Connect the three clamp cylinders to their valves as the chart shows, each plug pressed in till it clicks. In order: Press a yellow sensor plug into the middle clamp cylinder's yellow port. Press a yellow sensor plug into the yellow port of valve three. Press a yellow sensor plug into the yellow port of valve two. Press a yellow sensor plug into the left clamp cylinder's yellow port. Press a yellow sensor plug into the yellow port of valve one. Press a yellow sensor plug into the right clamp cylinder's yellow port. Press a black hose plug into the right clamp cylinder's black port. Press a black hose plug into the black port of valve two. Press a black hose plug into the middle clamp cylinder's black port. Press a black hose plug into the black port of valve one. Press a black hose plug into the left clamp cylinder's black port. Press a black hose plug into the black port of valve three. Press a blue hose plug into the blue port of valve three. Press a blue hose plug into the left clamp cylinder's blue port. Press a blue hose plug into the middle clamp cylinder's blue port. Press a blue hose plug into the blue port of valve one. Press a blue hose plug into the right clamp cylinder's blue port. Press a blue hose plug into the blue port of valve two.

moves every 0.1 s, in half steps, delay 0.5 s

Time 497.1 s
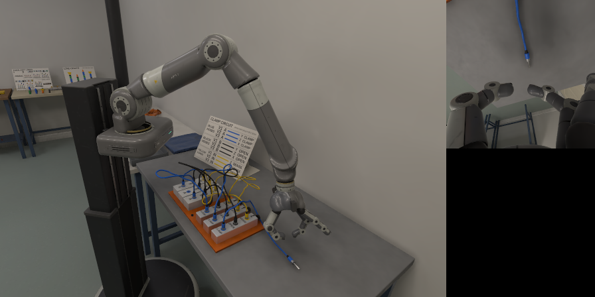C523 R567656423510597480597495524025t500475658i530625657m500523660r470624657e502514463

R506528497511492502500
R504522499509494503500
R502514500
hold
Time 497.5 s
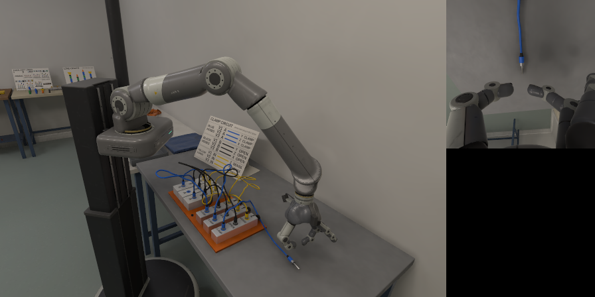C523 R574663422502600492593501537025t500475658i530625657m500523660r470624657e503526453

hold
R498498500
hold
hold
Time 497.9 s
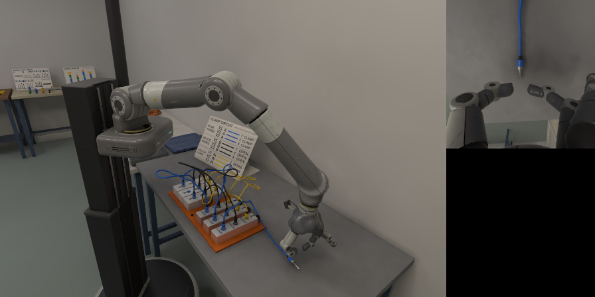C523 R575668421499600499591501543025t500475658i530625657m500523660r470624657e504536447

hold
hold
hold
R502498502
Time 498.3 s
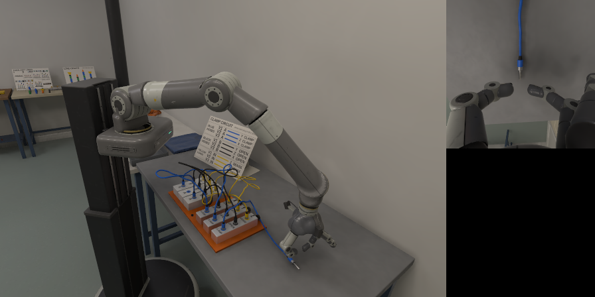C523 R575669421500600499591501542025t500475658i530625657m500523660r470624657e504537447

hold
R500498500
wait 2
R492514513502498498500
R484530529502496498500
R480538538502496498500
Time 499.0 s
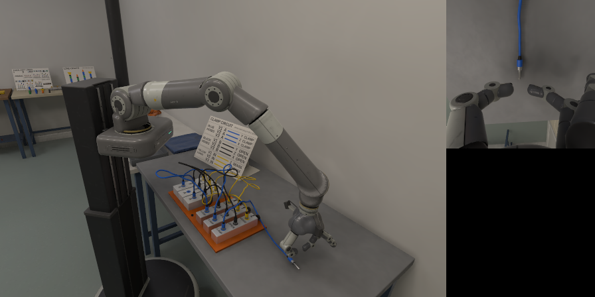C523 R575668421500600499591500542025t500475658i530625657m500523660r470624657e504536447

R480540540501496496500
R481546533502496498500
R485548523502496498500
R492540511
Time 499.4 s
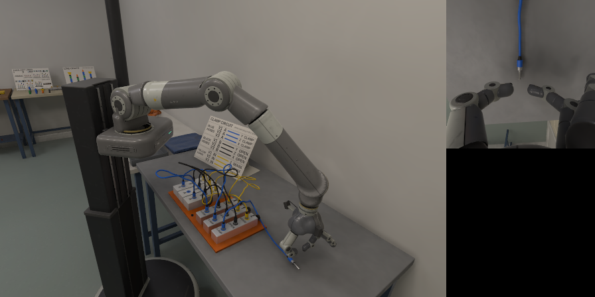C523 R574671423501600500590499543025t500475658i530625657m500523660r470624657e504536447

R496528503
R500514500
hold
hold
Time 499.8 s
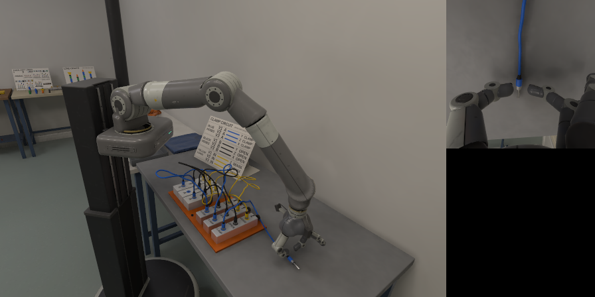C523 R570679430502600501589498546025t500475658i530625657m500523660r470624657e504537448

hold
hold
hold
hold
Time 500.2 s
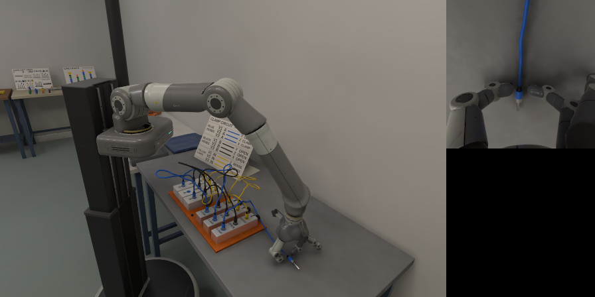C523 R570685432503600502588497547025t500475658i530625657m500523660r470624657e505541448

Rt500505500m500495500
hold
Rt500505500m500495500
Rt500504500m500495500
Rm500495500
Rt500503500m500495500
Rt500503500m500495500
Rt500504500m500495500
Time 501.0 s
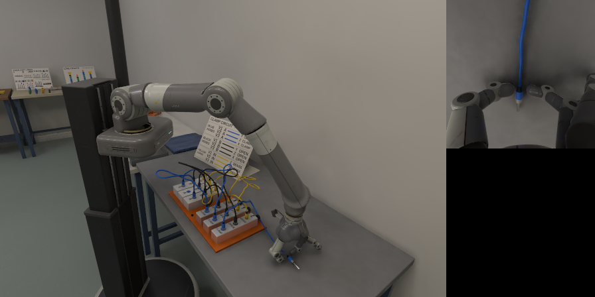C523 R570685432503600502588497547019t500478658i530625657m500520660r470624657e505541448

Rt500504500m500495500
Rt500504500m500495500
Rt500504500
Rt500505496i500497502m500491494r500497502
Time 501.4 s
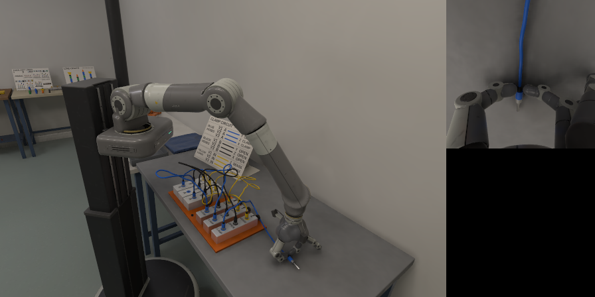C523 R570685432503600502588497547010t500481658i530625657m500514660r470624657e505541448

Rt500510492i500493506m500482487r500494505
Rt500517489i500493506m500474481r500492506
Ri500492506r500492506
Rt500516490i500492506r500492506
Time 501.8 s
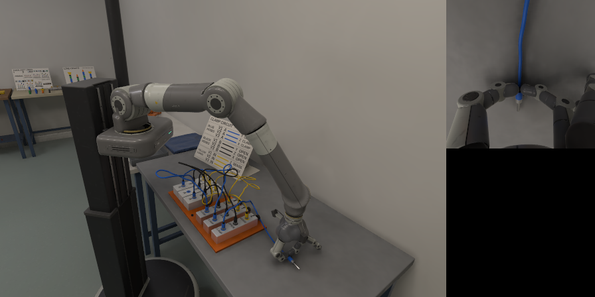C523 R570685432503600502588497547001t500485659i530625657m500510661r470624657e505541448

Ri500492506r500492505
Ri500492505m500474481r500492505
Ri500492505r500492505
Ri500492505r500493504
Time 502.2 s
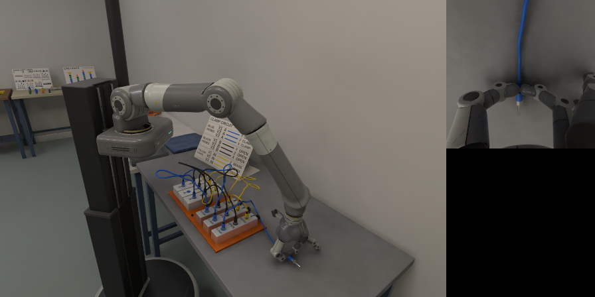C523 R570685432503600502588497547000t500486658i530619661m500509660r470619661e505541448

Ri500492505r500493504
Ri500492505r500493504
hold
Rr500494503
